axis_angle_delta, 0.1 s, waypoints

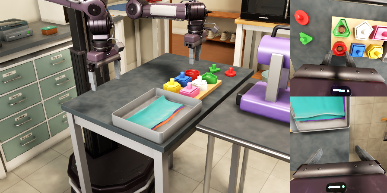R 417 -197 135, 0 0 -100, 26 -97 0, 110. L 424 243 106, -1 0 -100, 25 -97 0, 40. Base. Camera 1307 -673 570, -72 52 -45, 60 80 -5

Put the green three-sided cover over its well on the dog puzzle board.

right position: 0.0 0.1 0.0; rotation: 0.81 -0.49 -0.30 0.4
left position: -1.0 7.0 0.0; rotation: 0.01 0.02 1.00 3.5
base: 0.0 0.0 0.0
